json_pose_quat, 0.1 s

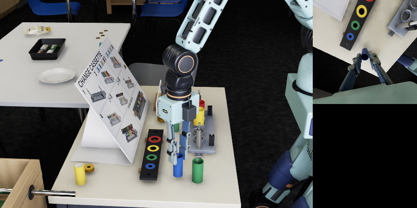R 435 172 883, 0 0 -100, -72 -70 0, 26. Base. Camera 408 1173 1548, 8 -89 -45, -100 -8 -2
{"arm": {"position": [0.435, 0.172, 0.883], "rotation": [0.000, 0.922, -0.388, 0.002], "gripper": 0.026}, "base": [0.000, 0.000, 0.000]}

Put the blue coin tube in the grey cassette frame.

{"arm": {"position": [0.435, 0.159, 0.915], "rotation": [-0.001, 0.916, -0.400, 0.001], "gripper": 0.021}}
